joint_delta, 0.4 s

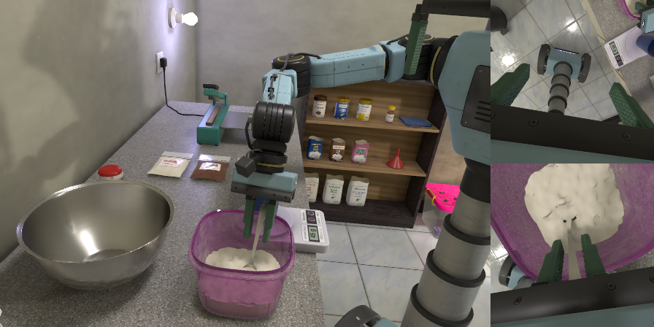R joints 78 38 -85 81 78 -68 11, 577 -197 1002, 26 17 -95, 54 -84 -1, 25. L joints 127 9 -98 75 -54 98 -114, 422 2 1321, 0 0 -100, 0 -100 0, 110. Torso joints 382. Camera 968 198 1405, -60 -68 -43, -76 64 5

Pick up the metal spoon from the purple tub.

R498500500499498502499475
